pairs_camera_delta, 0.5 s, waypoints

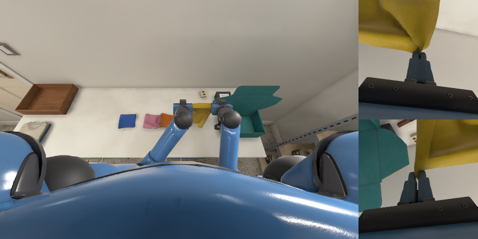R 209 -93 687, 0 -42 91, -100 0 0, 8. L 19 -92 688, 1 -42 91, -100 0 0, 2. Base. Head 0 63. Camera 872, 0 -46 -89

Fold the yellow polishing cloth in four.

R: position x=-8 y=-4 z=+2 rotation rx=+0.0 ry=+0.1 rz=+0.0 grip=-4 | L: position x=-8 y=-4 z=+2 rotation rx=+0.0 ry=-0.1 rz=+0.1 grip=-1 | base forward=-4 left=-6 turn_left=+0.0
